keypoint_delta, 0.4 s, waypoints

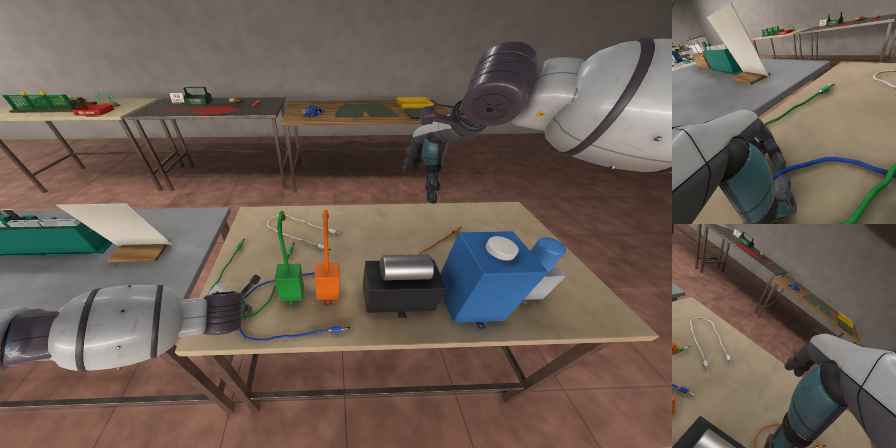R 205 300 515, 0 100 0, -11 0 99, 119, tips 21 -14 152, 30 130 154, 6 130 155. L -312 710 425, 16 94 30, 87 0 -49, 3, tips 25 -40 132, 27 -73 135, 9 -55 93. Base. Camera 1549, 0 65 76, 100 0 0

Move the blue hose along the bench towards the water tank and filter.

R500500501 L500503500495499503503499499t499496501i501508500m500500500
